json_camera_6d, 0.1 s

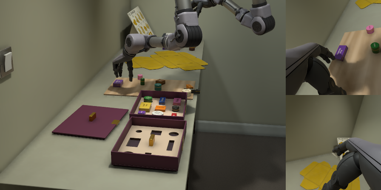R 270 -459 2327, -56 76 34, -43 -61 67, 96, tips 15 -12 123, 26 105 124, 5 106 125, -16 106 122, -40 102 103. L -91 -91 2035, 0 95 33, 64 25 -73, 83, tips 15 2 124, 25 -95 125, 5 -96 125, -11 -40 66, -27 -38 59. Base. Camera 676, 0 -94 -33
{"right": {"position": [0.270, -0.459, 2.327], "rotation": [-0.709, -0.231, -0.666, -0.426, -0.612, 0.666], "gripper": 0.096, "thumb": [0.015, -0.012, 0.123], "index": [0.026, 0.105, 0.124], "middle": [0.005, 0.106, 0.125], "ring": [-0.016, 0.106, 0.122], "little": [-0.040, 0.102, 0.103]}, "left": {"position": [-0.091, -0.091, 2.035], "rotation": [0.769, -0.212, 0.603, 0.639, 0.248, -0.728], "gripper": 0.083, "thumb": [0.015, 0.002, 0.124], "index": [0.025, -0.095, 0.125], "middle": [0.005, -0.096, 0.125], "ring": [-0.011, -0.040, 0.066], "little": [-0.027, -0.038, 0.059]}, "base": [0.000, 0.000, 0.000]}

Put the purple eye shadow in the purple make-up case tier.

{"right": {"position": [0.270, -0.459, 2.327], "rotation": [-0.709, -0.231, -0.666, -0.426, -0.612, 0.666], "gripper": 0.096, "thumb": [0.015, -0.012, 0.123], "index": [0.026, 0.105, 0.124], "middle": [0.005, 0.106, 0.125], "ring": [-0.016, 0.106, 0.122], "little": [-0.040, 0.102, 0.103]}, "left": {"position": [-0.099, -0.098, 2.053], "rotation": [0.864, -0.167, 0.474, 0.503, 0.282, -0.817], "gripper": 0.083, "thumb": [0.015, 0.003, 0.124], "index": [0.025, -0.096, 0.125], "middle": [0.005, -0.096, 0.125], "ring": [-0.011, -0.040, 0.066], "little": [-0.027, -0.038, 0.059]}, "base": [0.000, 0.000, 0.000]}
